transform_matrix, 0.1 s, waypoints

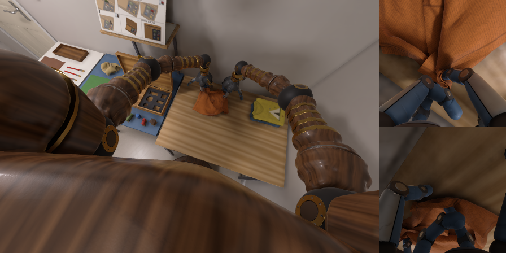R 795 -68 28, -4 11 -99, -100 1 4, 40, tips 0 -42 179, 140 0 161, 0 17 179, 26 0 113. L 791 118 26, 0 -8 -100, -100 2 0, 2, tips 0 8 177, -26 0 114, 1 -14 180, -141 0 161. Base. Head 18 69. Camera 93 18 933, 34 11 -93, 31 -95 0
right matrix: -0.016 -0.999 -0.042 0.795 -0.994 0.012 0.106 -0.068 -0.106 0.043 -0.993 0.028; gripper: 0.040; thumb: 0.000 -0.042 0.179; index: 0.140 0.000 0.161; middle: 0.000 0.017 0.179; ring: 0.026 0.000 0.113
left matrix: -0.016 -1.000 -0.005 0.791 -0.996 0.017 -0.084 0.118 0.084 0.003 -0.996 0.026; gripper: 0.002; thumb: 0.000 0.008 0.177; index: -0.026 0.000 0.114; middle: 0.001 -0.014 0.180; ring: -0.141 0.000 0.161
base: 0.000 0.000 0.000
head: 0.313 1.199

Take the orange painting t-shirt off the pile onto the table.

right matrix: -0.010 -1.000 0.017 0.805 -0.994 0.012 0.109 -0.078 -0.109 -0.016 -0.994 0.032; gripper: 0.041; middle: 0.000 0.016 0.179; ring: 0.026 0.000 0.114
left matrix: -0.016 -1.000 -0.005 0.792 -0.996 0.017 -0.084 0.119 0.084 0.003 -0.996 0.026; gripper: 0.000; thumb: 0.000 0.001 0.173; index: -0.026 0.000 0.115; middle: 0.000 -0.003 0.175
head: 0.313 1.181
